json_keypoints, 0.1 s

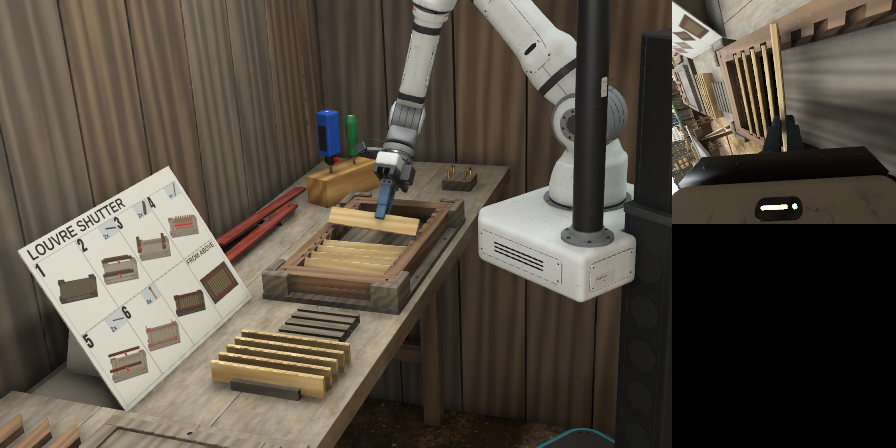R 381 264 86, -30 57 -76, 43 -63 -65, 7. Base. Camera -1087 1289 769, 79 -49 -36, -55 -83 -7
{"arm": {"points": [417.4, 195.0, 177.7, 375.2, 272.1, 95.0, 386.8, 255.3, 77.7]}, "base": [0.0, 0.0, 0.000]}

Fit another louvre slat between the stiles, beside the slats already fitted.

{"arm": {"points": [411.0, 199.4, 169.6, 371.5, 274.8, 84.4, 380.1, 262.2, 71.6]}, "base": [0.0, 0.0, -0.001]}
